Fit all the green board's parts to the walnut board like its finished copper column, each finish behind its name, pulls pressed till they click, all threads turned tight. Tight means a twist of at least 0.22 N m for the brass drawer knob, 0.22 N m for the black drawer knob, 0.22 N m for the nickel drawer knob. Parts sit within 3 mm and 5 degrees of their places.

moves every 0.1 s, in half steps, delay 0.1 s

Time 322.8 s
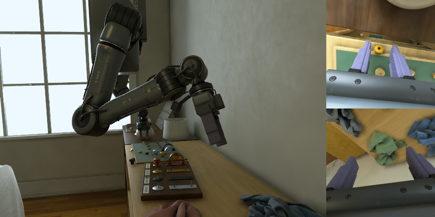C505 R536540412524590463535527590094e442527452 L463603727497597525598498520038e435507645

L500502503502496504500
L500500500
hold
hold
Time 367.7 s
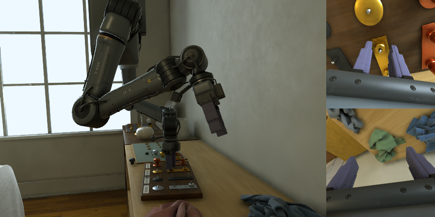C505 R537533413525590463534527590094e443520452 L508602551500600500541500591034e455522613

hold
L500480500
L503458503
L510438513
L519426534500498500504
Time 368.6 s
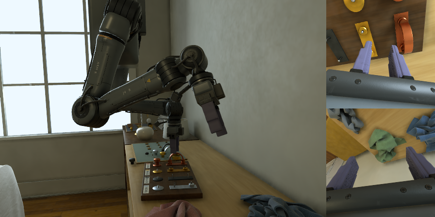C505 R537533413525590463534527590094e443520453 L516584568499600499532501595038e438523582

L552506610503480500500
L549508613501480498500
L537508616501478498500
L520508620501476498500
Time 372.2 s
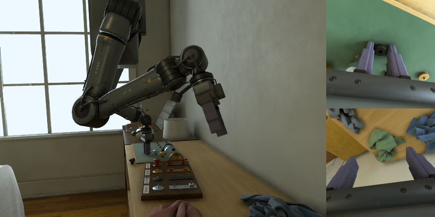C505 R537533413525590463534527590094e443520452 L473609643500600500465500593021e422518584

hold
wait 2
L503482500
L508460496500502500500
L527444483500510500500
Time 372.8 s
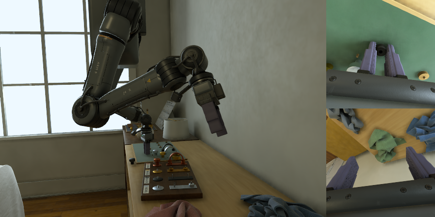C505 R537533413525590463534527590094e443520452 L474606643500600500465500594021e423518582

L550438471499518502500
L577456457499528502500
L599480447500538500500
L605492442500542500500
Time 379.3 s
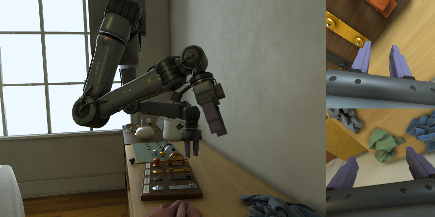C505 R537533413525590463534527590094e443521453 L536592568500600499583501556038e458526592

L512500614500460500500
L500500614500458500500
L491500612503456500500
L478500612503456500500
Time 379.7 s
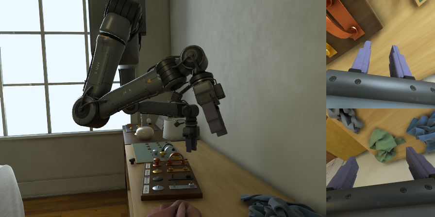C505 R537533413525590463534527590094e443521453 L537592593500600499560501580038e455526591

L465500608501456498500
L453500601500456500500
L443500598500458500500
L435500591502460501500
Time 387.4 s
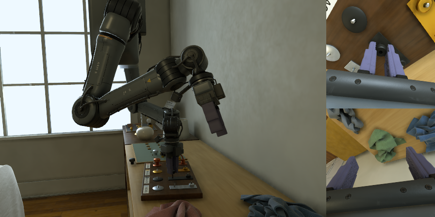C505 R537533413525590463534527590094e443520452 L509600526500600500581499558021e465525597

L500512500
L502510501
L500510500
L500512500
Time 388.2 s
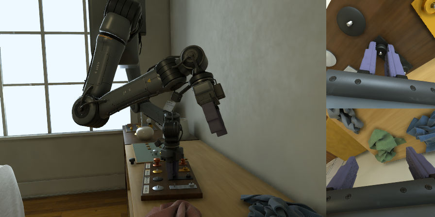C505 R537533413525590463534527590094e443520452 L509605526500600500581499558021e468525598

L500500500
hold
L500500500500500500513
hold
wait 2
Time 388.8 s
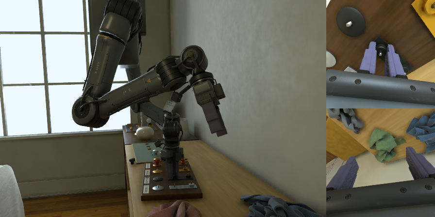C505 R537533413525590463534527590094e443520452 L509605526500600500581499558028e468525598

hold
hold
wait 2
L500480500
L500460503500498500500
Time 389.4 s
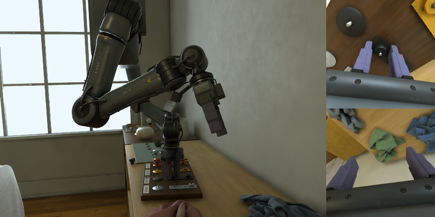C505 R537533413525590463534527590094e443520452 L509603526500600500581499558034e467525598

L494448516500488500500
L489444532500474500504
L484460551500454500500
L481482564500436500500
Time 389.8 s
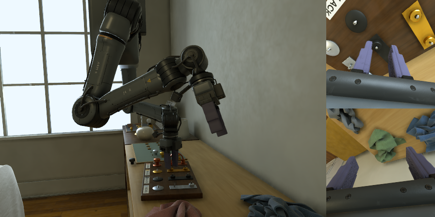C505 R537533413525590463534527590094e443520453 L507592532500600500568500574034e453525598

L479494573500428500500
L477500575500428500500
L476502576500428500500
L478500577500428500500
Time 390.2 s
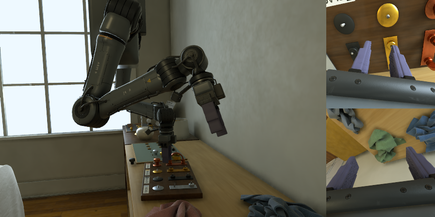C505 R537533413525590463534527590094e443520453 L502592549500600500518500598038e438521608

L478500577500428500500
L476500576500428500500
L477500575501430498500
L477502575501430498500
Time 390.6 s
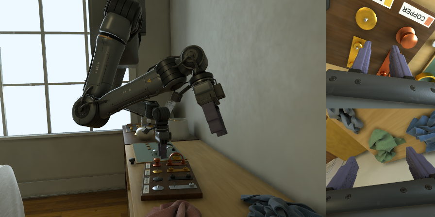C505 R537533413525590463534527590094e443520453 L497591566500600500463500593038e423515612

L479502576500428500500
L477500575500430500500e436474458
L479500573500430500500e445478447
L480502574500430500500e456482427
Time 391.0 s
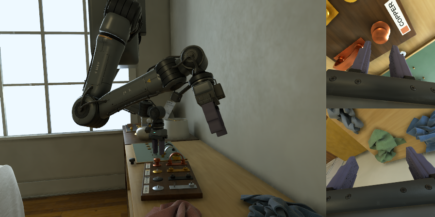C505 R537533413525590463534527590094e443520453 L492592583500600499420501560038e408509602

L479510566502430501500e468486422
L482520553502436501500e486494432
L488536542500458500500
L495548532501482498500
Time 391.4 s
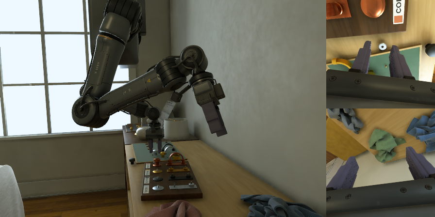C505 R537533413525590463534527590094e443520452 L488597596500600499402500518038e405508585

L496544517
L496532507502500501500
L500516500
hold
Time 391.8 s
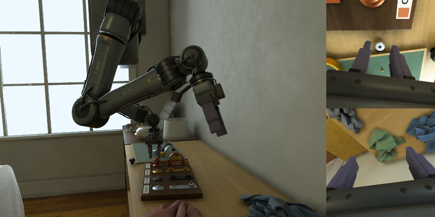C505 R537533413525590463534527590094e443520452 L487604598500600500401500516038e407509588

hold
hold
L500512500
L499524502
L499526502
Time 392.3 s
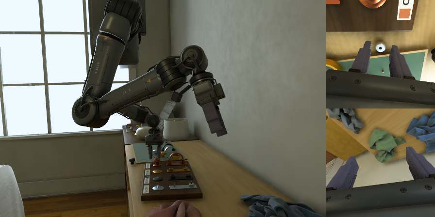C505 R537533413525590463534527590094e443520452 L487606598500600500401500516038e408510589

L499524502
L500522500
L501518498
L500510500
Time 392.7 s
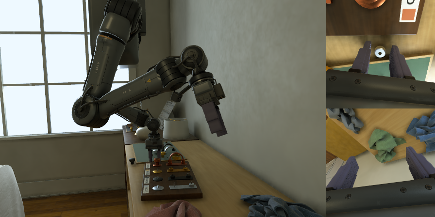C505 R537533413525590463534527590094e443520452 L487611598500600500401500516038e410511590

L500502500
hold
L500500500500500500462
hold
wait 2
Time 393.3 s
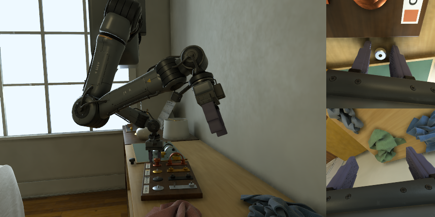C505 R537533413525590463534527590094e443520452 L487612598500600500401500516038e410511590

hold
hold
hold
hold
L498480499
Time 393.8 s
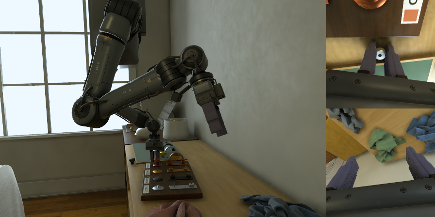C505 R537533413525590463534527590094e443520452 L487612598500600500401500516021e410511590

L500458497
L506432487e479484488
L514414473500504500500e479484493
L525424454500526500500e492494525
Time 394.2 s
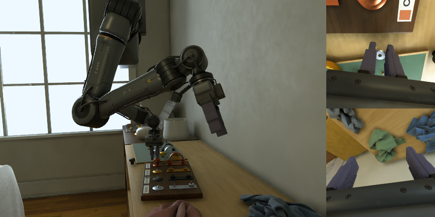C505 R537533413525590463534527590094e443520452 L488600596500600500401500517021e405508588

L531448435500552500500e513508557
L539470421500564500500e539522576
L544488409498566499500e565532566
L545498402497564500500
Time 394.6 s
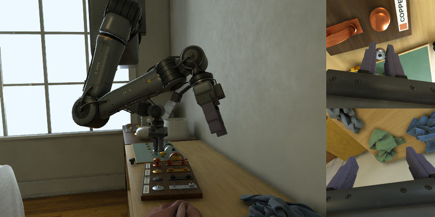C505 R537533413525590463534527590094e443521452 L495590581500600501415500553021e413512604

L542500399499564502500
L536502397500566500500
L532502399500566500500
L526500399499564502500
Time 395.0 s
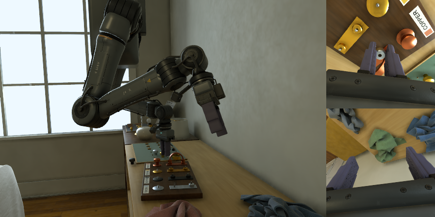C505 R537533413525590463534528590094e443520452 L504590559501600501451500587021e433520607

L521500393497564500500
L514500392498564499500
L510500397500564500500
L506500396499564502500
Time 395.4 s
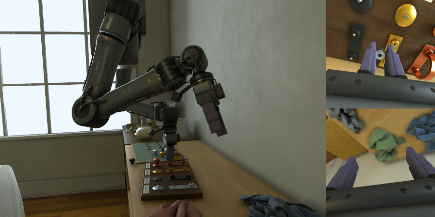C505 R537533413525590463534528590094e443520452 L508590536501600500499500600021e449525598

L501500392499564502500
L500500396500560500500
L501502405500556500500
L500514425500546500500
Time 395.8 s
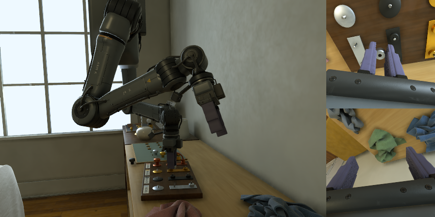C505 R537533413525590463534528590094e443520452 L508590512500600500545500589021e463526584

L499526448499534502500
L499530473499518502500
L500526490
L500516497498500499500
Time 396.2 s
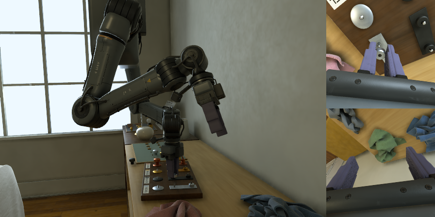C505 R537533413525590463534527590094e443520452 L508596502500600500563500577021e471524579

L500506500
hold
hold
hold
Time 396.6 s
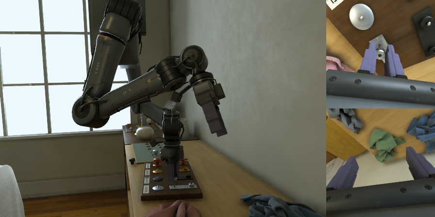C505 R537533413525590463534527590094e443520452 L508597502500600500563500577021e471524580

L500504500
L498508499
L500510500
L500510500e513496500
L500512500
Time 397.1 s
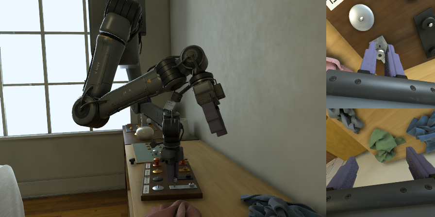C505 R537533413525590463534527590094e443520452 L508599502500600500563500577021e473524580

L500512500
L500512500
L500510500
L500510500
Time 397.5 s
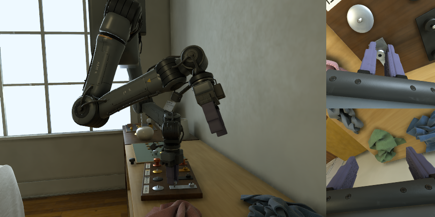C505 R537533413525590463534527590094e443520452 L508602502500600500563500577021e474524580

L500510500
L500510500
L500510500
L500508500
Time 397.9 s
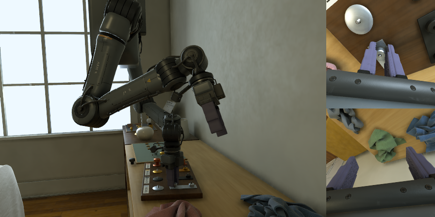C505 R537533413525590463534527590094e443520452 L508604502500600500563500577021e475523579

hold
hold
L500500500500500500514
hold
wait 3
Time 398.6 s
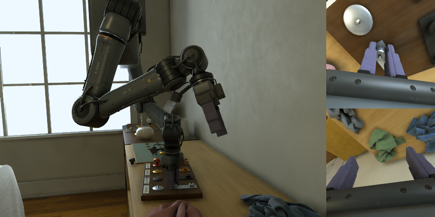C505 R537533413525590463534527590094e443520452 L508605502500600500563500577022e476523579

hold
hold
hold
L500482500
L502462504
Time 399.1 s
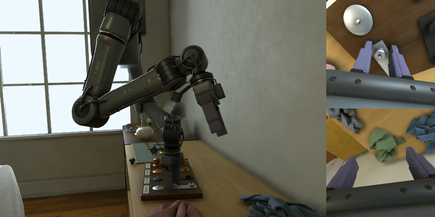C505 R537533413525590463534527590094e443520452 L508604502500600500563500577035e475523580

L510446519500496500500
L524438540500490500516
L542456568502484501500
L556482593502478501500
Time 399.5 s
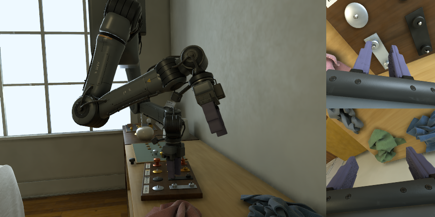C505 R537533413525590463534527590094e443520453 L512592508500600499559501580035e466525583

L562494603500476500500
L562496603501476498500
L560498604503474500500
L558496602500474500500
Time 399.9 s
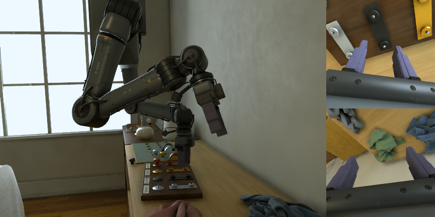C505 R537533413525590463534527590094e443520453 L526590531500600500543500590051e461526588

L549496608500474500500
L538496611501474498500
L521496613501472498500
L505496616500472500500
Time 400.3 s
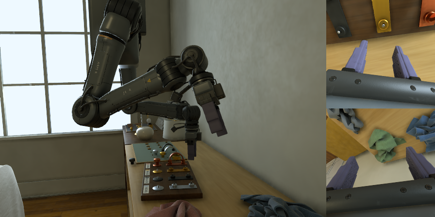C505 R537533413525590463534527590094e443520453 L535590555500600499524501597051e456526590

L487496616502472501500
L471496614503472500500
L456496606501472498500e452496489
L444496602500474500500e451494478
